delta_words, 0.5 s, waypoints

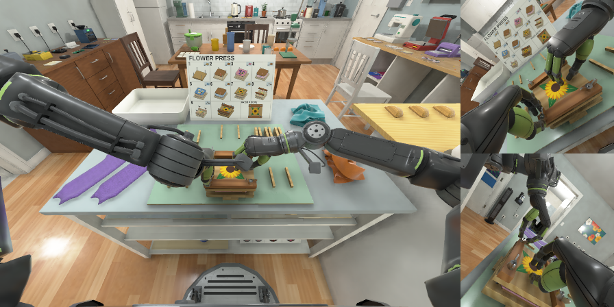R 36 378 307, -50 87 1, -87 -50 1, 12, tips 15 33 124, 24 61 125, 6 60 126, -10 40 66, -21 39 60. L -64 366 256, 0 100 0, 0 0 -100, 15, tips 16 -32 125, 24 -62 125, 6 -61 126, -10 -41 66, -22 -39 59. Base. Head 0 46. Camera 1258, 0 72 70, 100 0 0

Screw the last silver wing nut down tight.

R down 3 tipaway 0 open 7t499493501r500500500l500500500 L right 1 up 1 away 3 cw 23 close 15t498496499i500502499m500500500r500500500l501500499 B500500500 E500500
